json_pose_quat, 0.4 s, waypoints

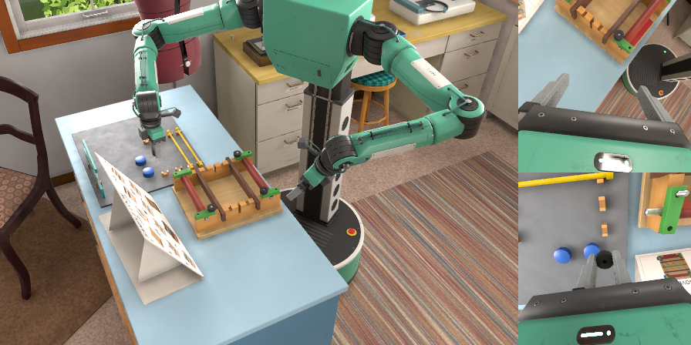R 582 -327 127, 0 0 -100, 42 91 0, 25. L 563 246 235, -3 -53 -85, -100 4 1, 110. Base. Camera 1602 760 1267, -64 -41 -65, -54 84 0
{"right": {"position": [0.582, -0.327, 0.127], "rotation": [0.002, -0.216, -0.976, 0.000], "gripper": 0.025}, "left": {"position": [0.563, 0.246, 0.235], "rotation": [0.202, 0.668, -0.691, 0.188], "gripper": 0.110}, "base": [0.000, 0.000, 0.000]}

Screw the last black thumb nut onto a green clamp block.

{"right": {"position": [0.573, -0.239, 0.139], "rotation": [0.006, 0.006, -1.000, -0.003], "gripper": 0.000}}
